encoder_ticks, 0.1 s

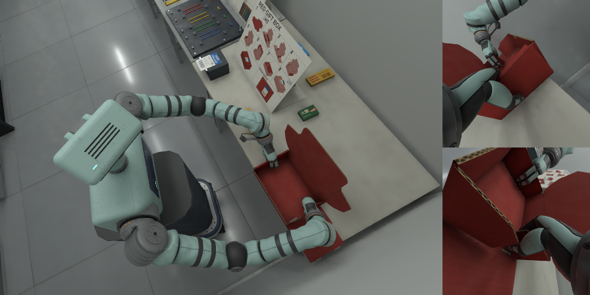R joints 50 28 4 66 95 -107 -48, 620 -261 870, 28 0 -96, 13 99 3, 0, tips 12 34 104, 17 44 105, 5 44 104. L joints 59 19 -38 77 91 -78 -11, 542 -43 870, 3 -13 -99, -20 97 -13, 4, tips 13 -37 102, 18 -53 105, 4 -54 104. Torso joints 229. Base. Camera 350 -337 1859, 1 40 -92, 95 -29 -11
2614,2371,2091,2800,3124,830,1505,0,12,34,104,17,44,105,5,44,104,2725,2268,1620,2920,3084,1164,1922,4,13,-37,102,18,-53,105,4,-54,104,229,0,0,2048

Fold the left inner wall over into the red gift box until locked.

2616,2370,2091,2796,3123,831,1502,0,16,65,86,16,24,94,4,33,98,2701,2262,1631,2909,3081,1193,1878,0,13,-41,101,17,-48,104,4,-53,104,229,0,0,2048
